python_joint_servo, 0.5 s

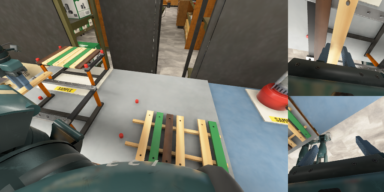R joints -9 99 25 122 -74 98 -144, 329 -378 259, 0 0 -100, 0 -100 0, 110. L joints 100 114 -88 83 85 -101 -15, 184 692 194, 0 -1 -100, 29 -96 1, 34. Torso joints 393. Base. Head 30 45. Camera 100 40 523, 62 35 -70, 49 -87 0
right.servo_j([-0.164, 1.722, 0.434, 2.125, -1.300, 1.716, -2.521])
right.gripper.move(0.110)
left.servo_j([1.744, 1.991, -1.536, 1.444, 1.482, -1.757, -0.258])
left.gripper.move(0.034)
torso.move(0.393)
base.move(0.000, 0.000, 0.000)
head.move(0.517, 0.780)

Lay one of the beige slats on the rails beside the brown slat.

left.servo_j([1.751, 1.977, -1.576, 1.389, 1.470, -1.716, -0.299])
left.gripper.move(0.000)
